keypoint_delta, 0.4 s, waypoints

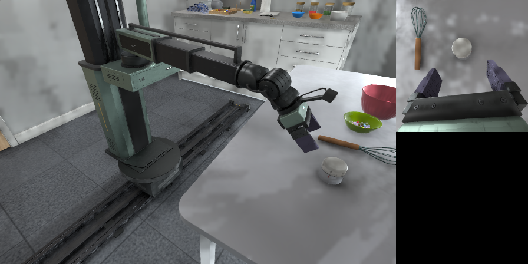R 310 369 487, 60 73 -31, -46 0 -89, 94. Camera 496, -1 58 81, 100 2 0

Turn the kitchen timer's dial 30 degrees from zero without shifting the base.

R498567501504498498504498498
